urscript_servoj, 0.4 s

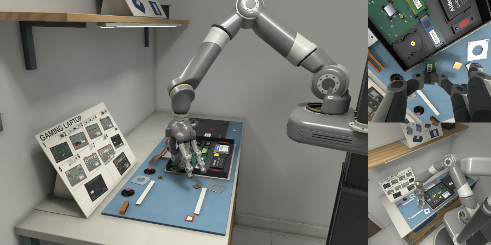R joints 2 49 38 107 -58 47 -109, 528 242 80, 1 0 -100, -94 35 -1, 0, tips 0 -12 175, 30 103 174, 0 9 177, -30 94 177. Torso joints 872. Base. Camera 40 1160 593, 43 -84 -32, -89 -46 2
servoj([0.0412, 0.8537, 0.6554, 1.8668, -1.0092, 0.8120, -1.9068])
rq_move(255)
set_thumb([0.000, -0.012, 0.175])
set_index([0.030, 0.103, 0.174])
set_middle([0.000, 0.009, 0.177])
set_ring([-0.030, 0.094, 0.177])
set_torso([0.872])
set_base([0.000, 0.000, 0.0000])

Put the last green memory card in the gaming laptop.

servoj([0.1003, 0.7634, 0.5486, 1.9509, -0.8553, 0.7131, -1.4037])
set_thumb([0.000, -0.005, 0.172])
set_index([0.030, 0.108, 0.170])
set_middle([0.000, 0.000, 0.173])
set_ring([-0.030, 0.094, 0.176])
set_base([0.000, 0.000, 0.0002])
